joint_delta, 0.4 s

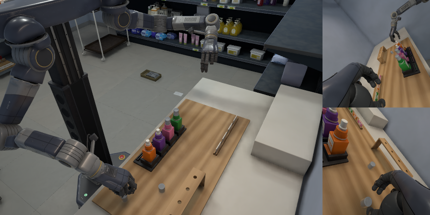R joints 86 43 -91 96 58 -59 -25, 460 -287 72, 0 0 -100, 87 50 0, 37, tips 15 21 124, 24 73 125, 6 72 125, -10 40 66, -22 40 59. L joints 78 69 -76 71 121 -85 -81, 465 354 231, 12 -31 -94, -33 88 -34, 33, tips 15 -23 124, 23 -71 125, 7 -71 125, -10 -40 66, -21 -39 60. Torso joints 684. Base. Camera 859 -578 803, -45 63 -63, 84 55 -5

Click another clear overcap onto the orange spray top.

R503470480454489539463499t500500500i500500500r500500500l500500499 Lt500500500i500500500r500500500l500500500 B500500500
